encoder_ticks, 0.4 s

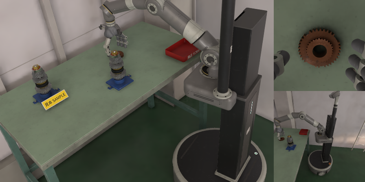R joints -7 47 -11 64 -15 82 64, 750 5 60, 0 -1 -100, -2 -100 1, 108, tips 0 -66 176, 30 64 178, 0 64 178, -30 64 178. Torso joints 671. Base. Camera -527 1307 1094, 52 -59 -61, -80 -59 -11
1969,2586,1919,2781,1873,2978,2774,108,0,-66,176,30,64,178,0,64,178,-30,64,178,671,0,0,2048

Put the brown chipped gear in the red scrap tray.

1970,2605,1922,2805,1895,2925,2792,108,0,-67,176,30,64,178,0,65,178,-30,64,178,671,0,0,2048
